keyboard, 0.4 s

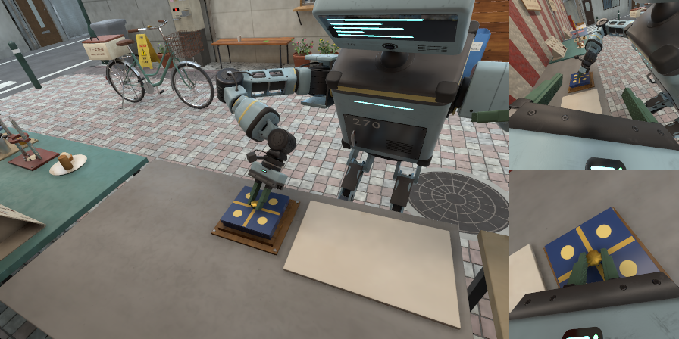R -64 587 594, -47 74 -48, -71 1 70, 25. L 440 304 509, -86 23 47, 52 43 74, 110. Camera 651, -7 61 79, 99 11 0

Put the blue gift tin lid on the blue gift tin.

R> x6
